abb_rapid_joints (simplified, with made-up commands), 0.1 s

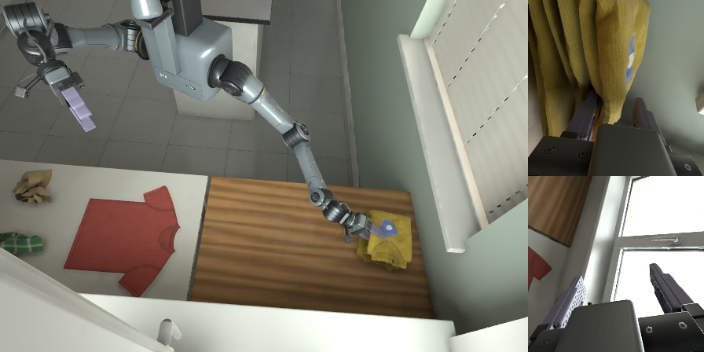R joints 116 8 -58 58 -71 13 -2, 575 121 1416, 33 82 -47, 17 44 88, 93. L joints -17 48 33 62 26 -48 143, 208 973 849, -10 93 -35, -3 35 94, 51. Torso joints 347. Base. Camera 904 759 2093, -49 -21 -84, -46 89 5
T_ROB_R: MoveAbsJ [116.2,8.0,-57.8,58.0,-70.8,13.2,-1.6], v10, fine, tool0;
T_ROB_R: g_MoveTo 92.9;
T_ROB_L: MoveAbsJ [-16.6,47.8,33.0,62.3,25.9,-47.7,142.7], v10, fine, tool0;
T_ROB_L: g_MoveTo 51.2;
Set_torso [347.1];
Set_base [0.0,0.0,0.0];

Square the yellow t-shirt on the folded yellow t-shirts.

T_ROB_R: MoveAbsJ [116.2,8.0,-57.8,58.1,-70.9,13.2,-1.5], v10, fine, tool0;
T_ROB_L: MoveAbsJ [-15.9,47.3,34.1,62.0,24.4,-47.6,142.7], v50, fine, tool0;
T_ROB_L: g_MoveTo 51.3;
